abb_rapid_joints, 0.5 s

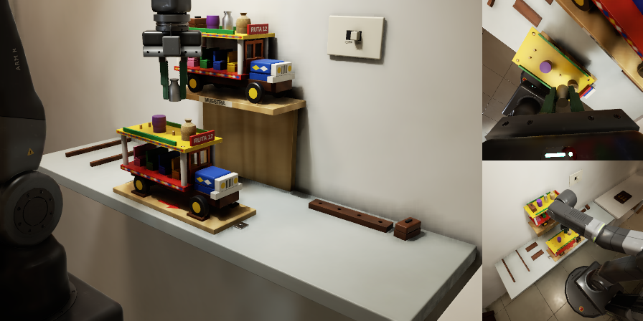R joints -10 6 90 0 85 -33, 413 -1 1039, 0 0 -100, 69 -73 0, 23. Torso joints 334. Base. Camera -253 -732 1222, 73 61 -32, 64 -77 1
MoveAbsJ [-10.5,5.9,89.6,0.0,84.7,-32.8], vmax, fine, tool0;
g_MoveTo 22.8;
Set_torso [333.6];
Set_base [0.0,0.0,0.0];

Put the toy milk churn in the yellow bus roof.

MoveAbsJ [-11.7,6.8,92.5,0.2,80.5,-32.2], vmax, fine, tool0;
g_MoveTo 0.3;
Set_base [0.1,-0.1,0.0];
